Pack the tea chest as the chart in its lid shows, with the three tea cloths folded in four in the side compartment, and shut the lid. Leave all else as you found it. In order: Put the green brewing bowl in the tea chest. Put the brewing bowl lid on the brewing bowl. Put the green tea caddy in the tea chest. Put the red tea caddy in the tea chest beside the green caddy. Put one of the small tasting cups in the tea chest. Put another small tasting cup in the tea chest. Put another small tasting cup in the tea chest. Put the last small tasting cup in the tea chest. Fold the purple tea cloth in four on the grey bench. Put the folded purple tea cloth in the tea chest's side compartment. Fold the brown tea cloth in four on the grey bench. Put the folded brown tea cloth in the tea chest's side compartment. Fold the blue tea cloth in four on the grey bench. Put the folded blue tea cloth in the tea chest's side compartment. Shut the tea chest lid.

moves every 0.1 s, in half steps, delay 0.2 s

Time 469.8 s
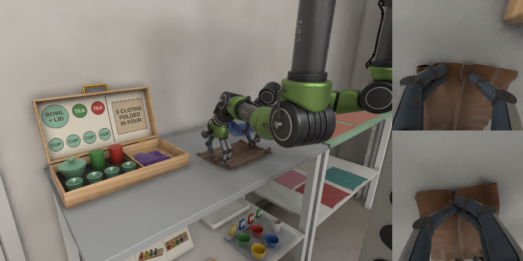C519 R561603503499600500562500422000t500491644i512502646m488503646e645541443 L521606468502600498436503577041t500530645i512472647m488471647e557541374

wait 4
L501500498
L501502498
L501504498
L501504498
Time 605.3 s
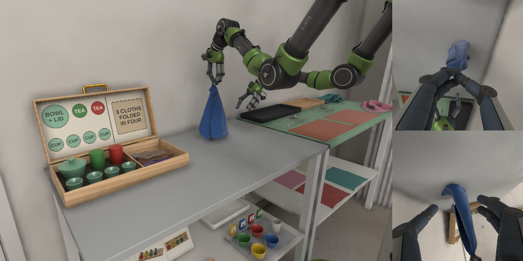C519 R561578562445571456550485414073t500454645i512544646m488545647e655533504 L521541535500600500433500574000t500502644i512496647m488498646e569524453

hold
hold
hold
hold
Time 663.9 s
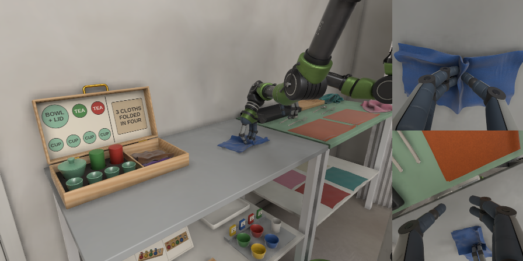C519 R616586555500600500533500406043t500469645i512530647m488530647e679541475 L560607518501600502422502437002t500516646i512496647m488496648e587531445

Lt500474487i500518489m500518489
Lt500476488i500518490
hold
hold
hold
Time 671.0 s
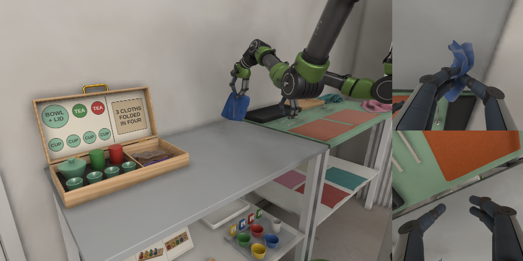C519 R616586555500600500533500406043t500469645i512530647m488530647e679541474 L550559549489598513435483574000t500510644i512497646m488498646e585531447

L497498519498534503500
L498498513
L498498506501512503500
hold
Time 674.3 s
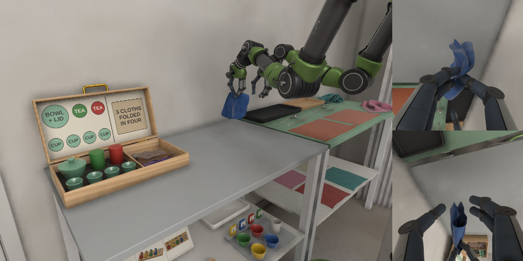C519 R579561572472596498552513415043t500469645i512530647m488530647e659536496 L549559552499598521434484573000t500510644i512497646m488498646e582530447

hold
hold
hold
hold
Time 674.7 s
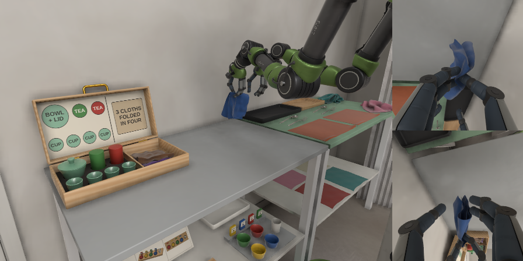C519 R574559572469595497553515417043t500469645i512530647m488530647e657535498 L549559552500598522432484572000t500510644i512497646m488498646e582530447

hold
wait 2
R492506490
R483512482498500499500
R474518474
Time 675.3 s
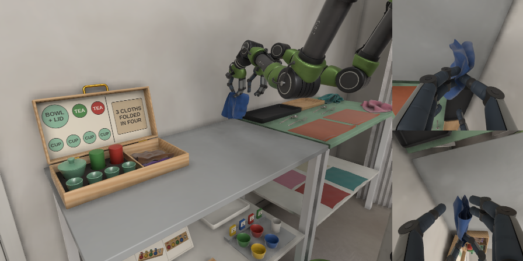C519 R574559572469595497553515417043t500469645i512530647m488530647e657535498 L549559552500598522432484572000t500510644i512497646m488498646e582530447

R471518471497498501500
R470518469496498499500
R470516469494500501500
R470512469
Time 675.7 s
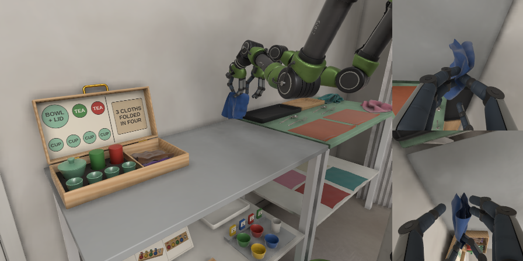C519 R570562569469595496554514417043t500469645i512530647m488530647e656535497 L549559552500598522432484572000t500510644i512497646m488498646e582530447

R467512469497502501500
R467510469497502501500
R467508469
R478504479497500501500
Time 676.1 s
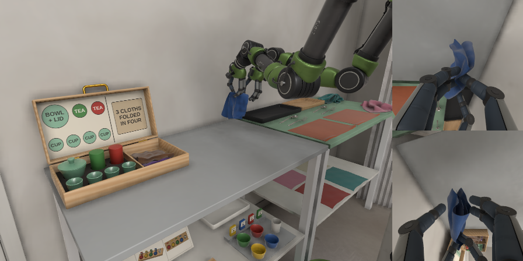C519 R565565564469595494553512416043t500469645i512530647m488530647e655535496 L549559552500598522432484572000t500510644i512497646m488498646e582530447

hold
hold
R499498497
hold
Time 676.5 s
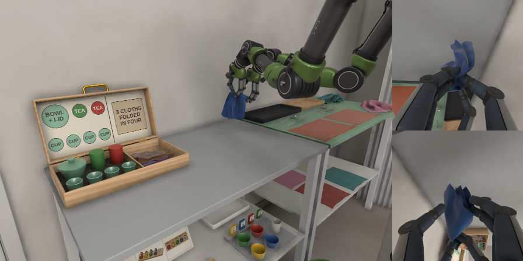C519 R562566561469595493553511416043t500469645i512530647m488530647e653535496 L549559552500598522432484572000t500510644i512497646m488498646e582530447

hold
hold
hold
hold
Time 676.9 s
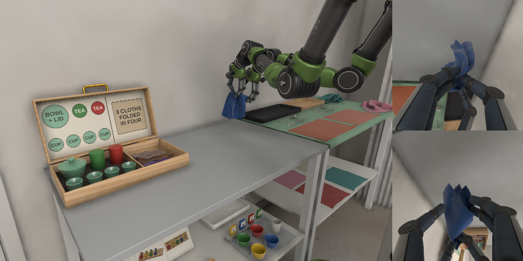C519 R562566561469595492553511416043t500469645i512530647m488530647e653534496 L549559552500598522432484572000t500510644i512497646m488498646e582530447

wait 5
R509498504
R518496512500502500500
R527492517
R528490519
R530488520
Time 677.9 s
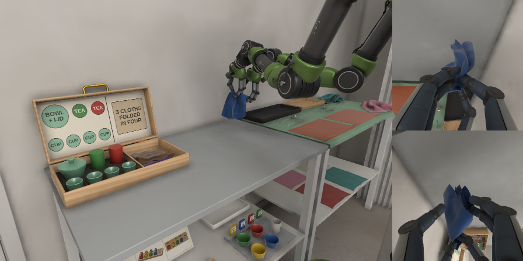C519 R563566562469595492553511416043t500469645i512530647m488530647e653535496 L549559552501598522432484572000t500510644i512497646m488498646e582530447

R530488520500502500500
R528486519498504499500
R530484517499504497500
R529482514499504497500
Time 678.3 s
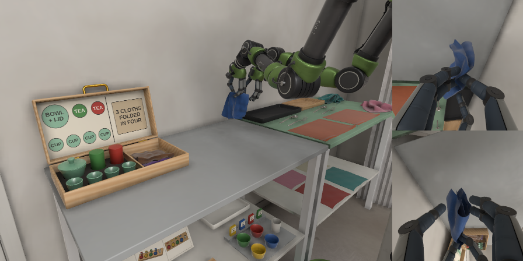C519 R568564566469595493552511415043t500469645i512530647m488530647e655535497 L549559552500598522432484572000t500510644i512497646m488498646e582530447

R527482513501504498500
R521486509
R512492503501502498500
R504496501
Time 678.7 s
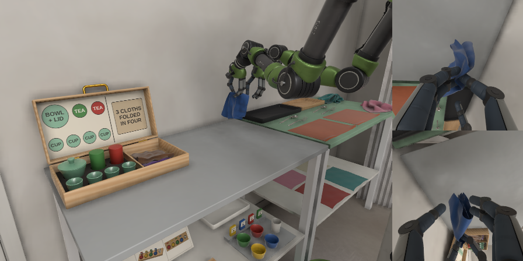C519 R572561569470595493550510414043t500469645i512530647m488530647e656535498 L549559552500598522432484572000t500510644i512497646m488498646e582530447

hold
hold
hold
hold
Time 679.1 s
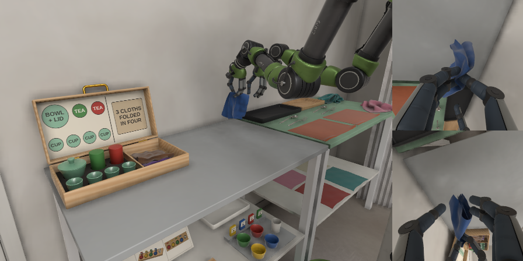C519 R573561569470595494550510414043t500469645i512530647m488530647e656535498 L549559552500598522432484572000t500510644i512497646m488498646e582530447

hold
hold
hold
hold
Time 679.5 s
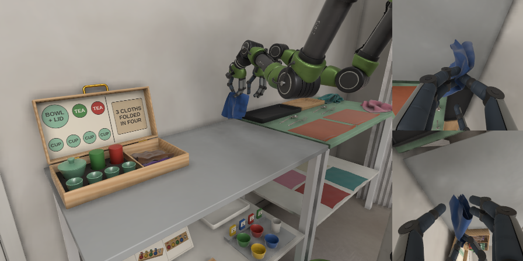C519 R573561569470595494550510414043t500469645i512530647m488530647e656535498 L549559552500598522432484572000t500510644i512497646m488498646e582530447

hold
hold
hold
hold
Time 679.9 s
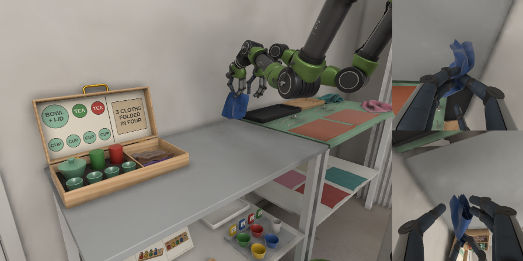C519 R573561569470595494550510414043t500469645i512530647m488530647e656535498 L549559552500598522432484572000t500510644i512497646m488498646e582530447

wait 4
R499498490497504501500t500497500i500503500m500503500
R496500483497506501500t500490500i500510500m500510500
R494502477496508502500
R489502476496508502500
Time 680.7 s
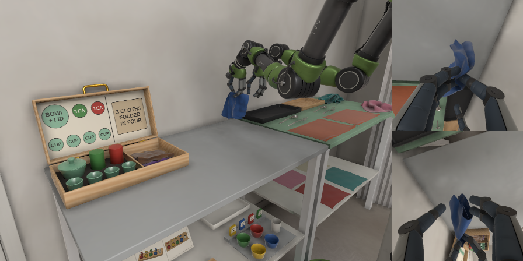C519 R573561568470595493548509413048t500467645i512532647m488532647e656535497 L549559552500598522432484572000t500510644i512497646m488498646e582530447

R486504477497508501500
R484504480497506501500
R483506479497506501500
R483506482
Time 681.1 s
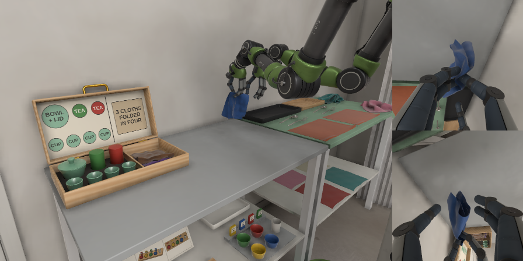C519 R571561565469595493545508411062t500460645i512539647m488539647e656535496 L549559552500598522432484572000t500510644i512497646m488498646e582530447

R483504482498504499500
R483504482498504499500
R483504482
R482506484
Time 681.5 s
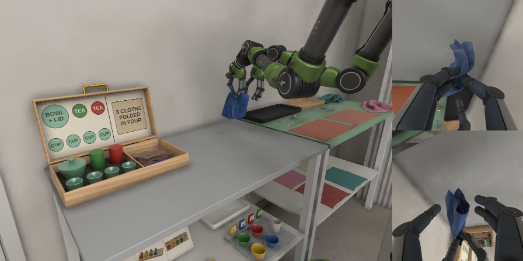C519 R568563563469595492543507410063t500460645i512539647m488539647e655535495 L549559552500598522432484572000t500510644i512497646m488498646e582530447

R480508482
R479508484
R481506485
R482506488
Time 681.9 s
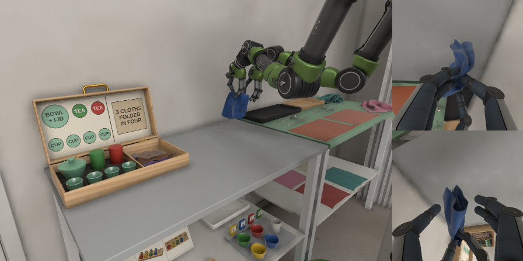C519 R565564560469595492542506409063t500460645i512539647m488539647e654535495 L549559552500598522432484572000t500510644i512497646m488498646e582530447

R486504489
hold
hold
hold
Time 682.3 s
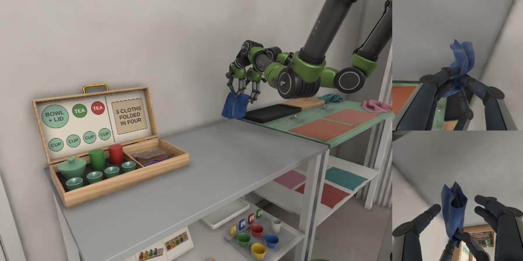C519 R562565558469595492542506409063t500460645i512539647m488539647e653535495 L549559552500598522432484572000t500510644i512497646m488498646e582530447

hold
Rt500505500i500495500m500495500
hold
Rt500505500i500495500m500495500
Rt500505500i500495500m500495500
Rt500505500i500495500m500495500
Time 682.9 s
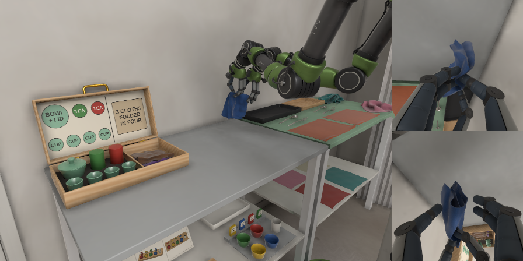C519 R562565558469595492542506409055t500463645i512536647m488536647e653535495 L549559552500598522432484572000t500510644i512497646m488498646e582530447

Rt500505500i500495500m500495500
Rt500505500i500495500m500495500
R501498498t500505500i500495500m500495500
Rt500505500i500495500m500495500
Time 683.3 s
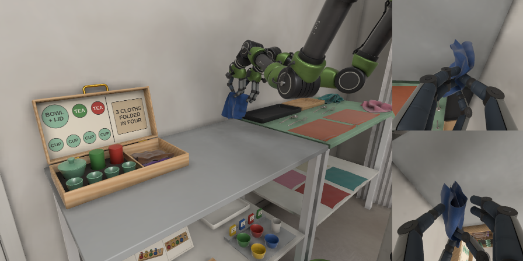C519 R562565558469595492542506409045t500469645i512531647m488531647e653535495 L549559552500598522432484572000t500510644i512497646m488498646e582530447

Rt500505500i500495500m500495500
Rt500505500i500495500m500495500
Rt500505500i500495500m500495500
Rt500505500i500495500m500495500
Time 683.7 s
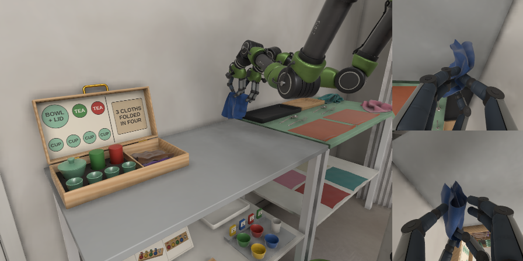C519 R562565558469595492542506409034t500474645i512525647m488525647e653535495 L549559552500598522432484572000t500510644i512497646m488498646e582530447

Rt500505500i500495500m500495500
Rt500505500i500495500m500495500
Rt500505500i500495500m500495500
Rt500505500i500495500m500495500
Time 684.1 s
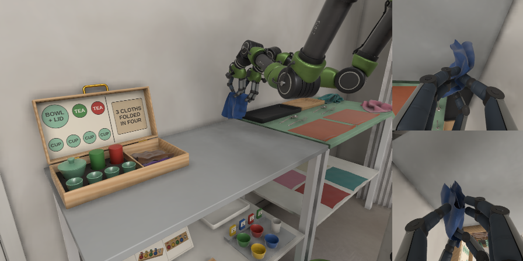C519 R562565558469595492542506409021t500481645i512519647m488519647e653535495 L549559552500598522432484572000t500510644i512497646m488498646e582530447

Rt500505500i500495500m500495500
Rt500505500i500495500m500495500
Rt500505500i500495500m500495500
Rt500505500i500495500m500495500
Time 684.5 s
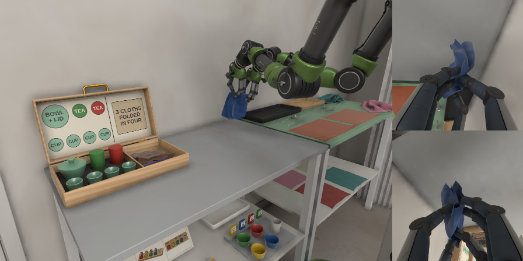C519 R562565558469595492542506409011t500486645i512514647m488514647e653535495 L549559552500598522432484572000t500510644i512497646m488498646e582530447

Rt500505500i500494500m500494500
Rt500505500i500494500m500494500
Rt500506500i500494500m500494500
Rt500502499i500493499m500493499
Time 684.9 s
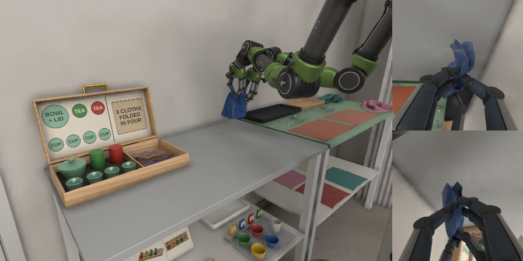C519 R562565558469595492542506409002t500491646i512509647m488509647e653535495 L549559552500598522432484572000t500510644i512497646m488498646e582530447

Ri500492499m500491499
Rt500509496i500492496m500492496
Rt500519491i500487493m500486493
Rt500527486i500482490m500481489
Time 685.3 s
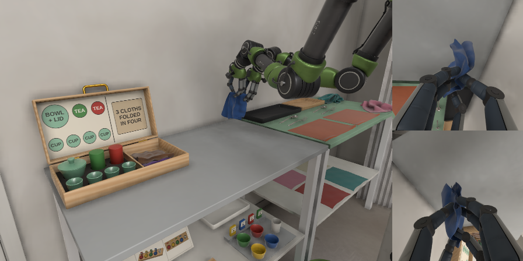C519 R562565558469595492542506409001t500489647i512506648m488507649e653535495 L549559552500598522432484572000t500510644i512497646m488498646e582530447

Rt500528485i500481490m500479489
Ri500481490
hold
hold
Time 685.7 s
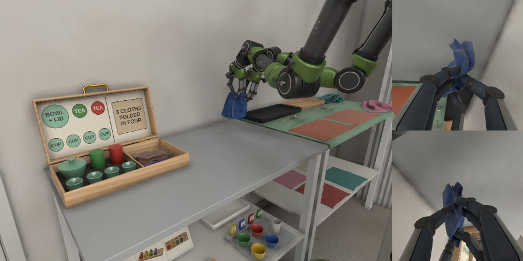C519 R562565558469595492542506409000t500491646i512506647m488507648e653535495 L549559552500598522432484572000t500510644i512497646m488498646e582530447

hold
hold
hold
hold
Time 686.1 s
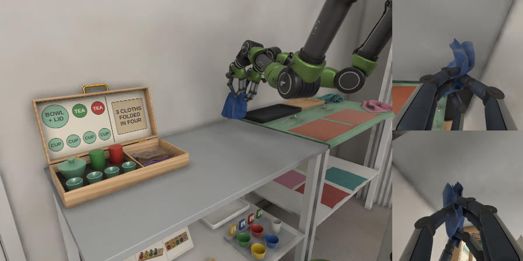C519 R562565558469595492542506409000t500491646i512506647m488507648e653535495 L549559552500598522432484572000t500510644i512497646m488498646e582530447

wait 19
R498492499503498499500 L499496494
R497484501506494499500 L497492493501498498500
R493478503508490498500 L498488492
R493474503511488498500 L498486492504500498500
R492474502511488498500 L498486492
R493474500511488498500 L495486492
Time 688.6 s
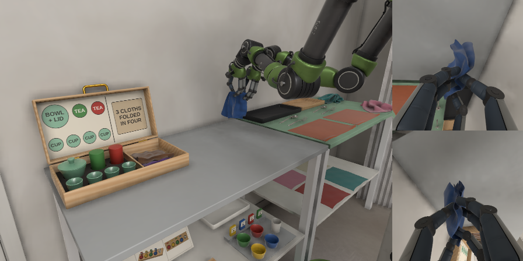C519 R561563559470595494545509411000t500491646i512506647m488507648e652535495 L548558552501597523432484571000t500510644i512497646m488498646e582530446

R493476500510488499500 L495486492501500498500
R494476501510488499500t500526485 L497488493501498498500
R496482502 L499490494
hold
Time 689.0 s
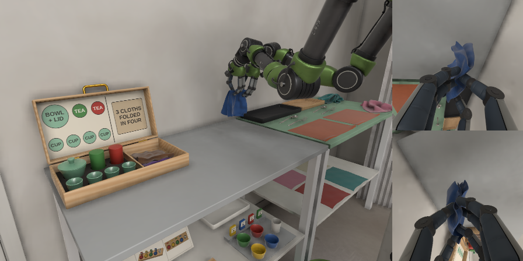C519 R560559560471596498551514415000t500491646i512506647m488507648e651534495 L547555551502597524432484571000t500510644i512497646m488498646e581531446

hold
hold
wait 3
B500502500
B500509500
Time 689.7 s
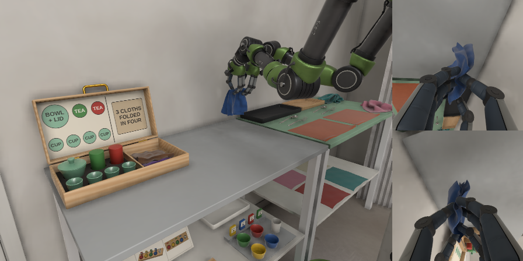C519 R560557560471596499553515417000t500491646i512505647m488507648e650534496 L547555550502597524431484571000t500510644i512497646m488498646e581531445

B500519500
B500528500
B500537500
B500546500
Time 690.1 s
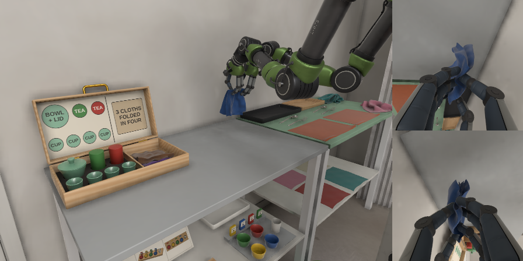C519 R555558556471596499553515416000t500491646i512505647m488507648e645534491 L543555547502597524431484571000t500510644i512497646m488498646e576531441

B500553500
B501558500
B501562500
B500565500
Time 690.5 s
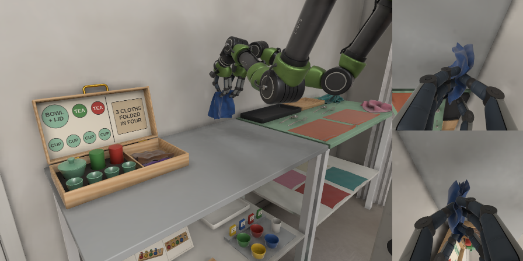C519 R540557544471596499553515417000t500491646i512505647m488507648e633534482 L527555534502597524431484571000t500510644i512497646m488498646e564531431

B500567500
B501568500
B501567499
B500564500
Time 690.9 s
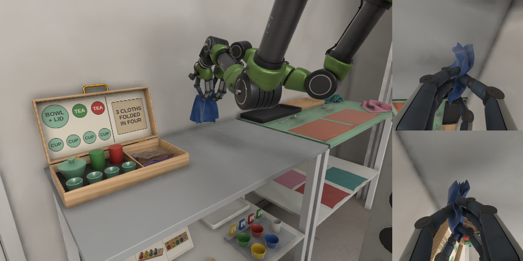C519 R518558527471596499553515416000t500491646i512505647m488507648e611534465 L505555517502597524431484571000t500510644i512497646m488498646e542531414

B500559500
B500554500
B500547500
B500540500
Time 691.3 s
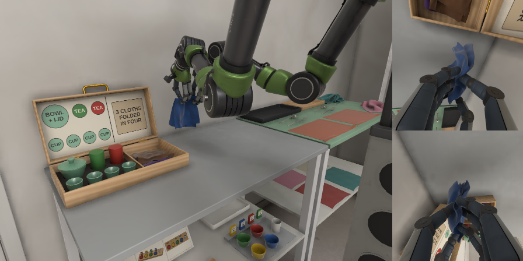C519 R496557510472596499553515416000t500491646i512505647m488507648e590534447 L484555500502597524431484571000t500510644i512497646m488498646e521531397

B500531500
B500522500
B500512500
hold
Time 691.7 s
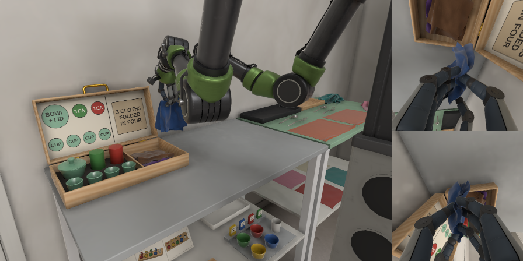C519 R484557499472596499553515416000t500491646i512505647m488507648e576534436 L471555490502597524431484571000t500510644i512497646m488498646e507531386

hold
hold
hold
hold
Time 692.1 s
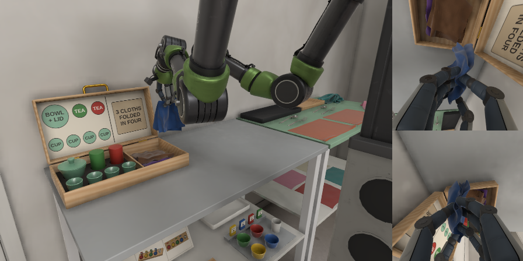C519 R483558499471596499553515416000t500491646i512505647m488507648e574534434 L471555490502597524431484571000t500510644i512497646m488498646e505531384

hold
hold
hold
hold
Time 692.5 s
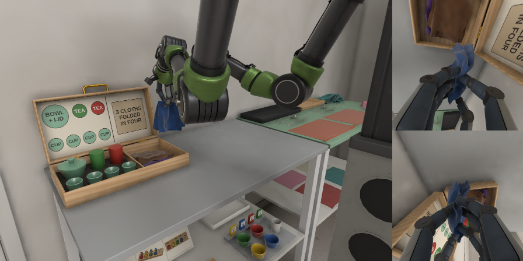C519 R483558499471596499553515416000t500491646i512505647m488507648e574534435 L470555489502597524431484571000t500510644i512497646m488498646e505531384

hold
hold
hold
R486500489 L485500490
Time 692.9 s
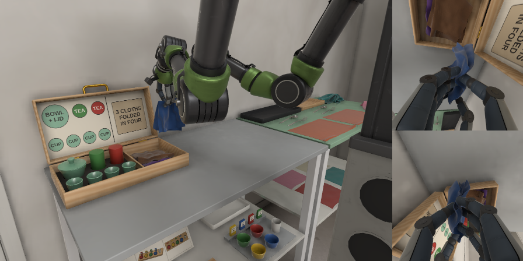C519 R483558499471596499553515416000t500491646i512505647m488507648e574534434 L471555489502597524431484571000t500510644i512497646m488498646e505531384

R470502480 L470500480
R455502473 L457502474
R451502473501498498500 L452502471
R449504472 L449504472
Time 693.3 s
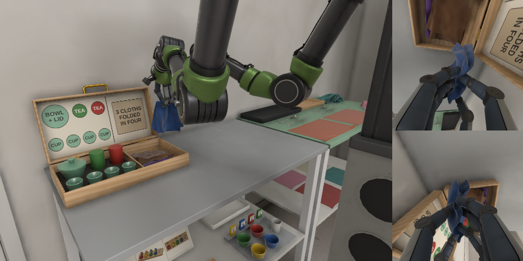C519 R480558497471596499553515416000t500491646i512505647m488507648e573533434 L468555488502597524431484571000t500510644i512497646m488498646e504531384

R449504472 L449504472
R450504475 L450506475
R449506476502498501500 L450508477
R447510482 L447512482
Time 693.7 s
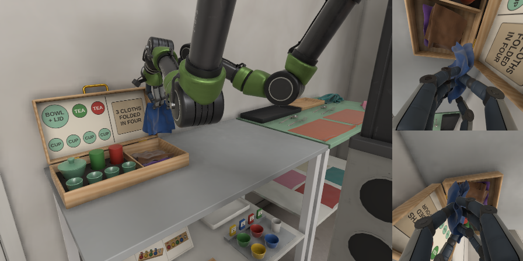C519 R471559493472596499554514417000t500491646i512505647m488507648e567531435 L459556483502597524431484571000t500510644i512497646m488498646e501532381

R448514485 L448514488
R451520492 L448520492
R453524496 L451524495
R456532498 L454530497502500501500
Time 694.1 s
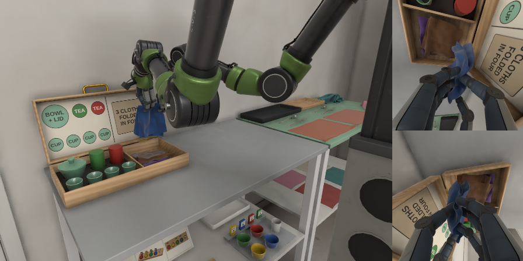C519 R463561491472596499554515417000t500491646i512505647m488507648e563529435 L451558481502597524431484571000t500510644i512497646m488498646e499532381

R460536500 L461536498
R471542500503500502500 L471542500503500502500
R481544500 L481546500503500502500
R494534498 L491534499
